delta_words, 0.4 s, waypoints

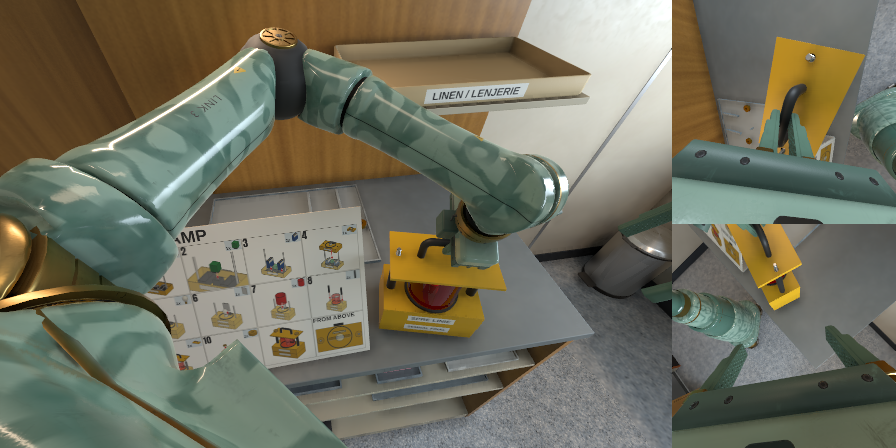R 427 331 254, -47 87 18, 36 0 93, 110. L 194 387 328, 5 90 43, -10 43 -89, 13. Base. Head 39 46. Camera 620, 0 72 69, 100 0 0

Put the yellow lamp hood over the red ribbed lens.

R right 0 L down 2 near 1 ccw 1 close 13 B500500500 E499500
